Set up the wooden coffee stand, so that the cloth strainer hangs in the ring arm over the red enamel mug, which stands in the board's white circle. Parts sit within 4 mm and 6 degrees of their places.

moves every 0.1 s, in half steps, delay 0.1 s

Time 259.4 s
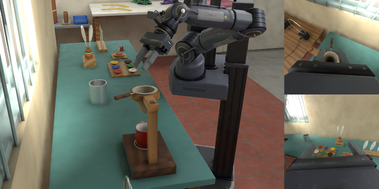C525 R523608765412507452452494587110e588539752 L497592500443567452441507580042e605566549

L513484511
L507492505
hold
hold
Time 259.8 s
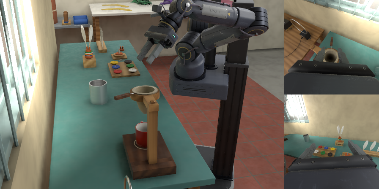C525 R523608765412507452452494587110e588539752 L500589503443567452441507580042e607566551

hold
hold
hold
L498500499
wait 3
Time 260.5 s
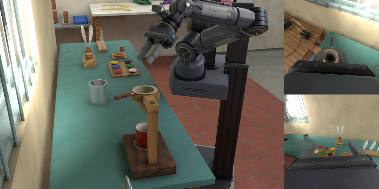C525 R523608765412507452452494587110e588539752 L500589503443567452441507580042e607566551

hold
hold
hold
hold
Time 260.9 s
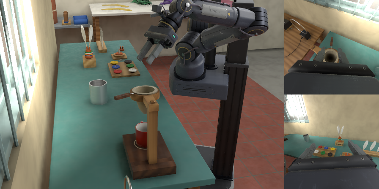C525 R523608765412507452452494587110e588539752 L500589503443567452441507580042e607566551

hold
hold
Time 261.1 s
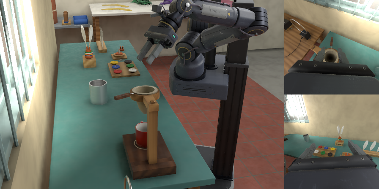C525 R523608765412507452452494587110e588539752 L500589503443567452441507580042e607566551

hold
hold
L500500500
done
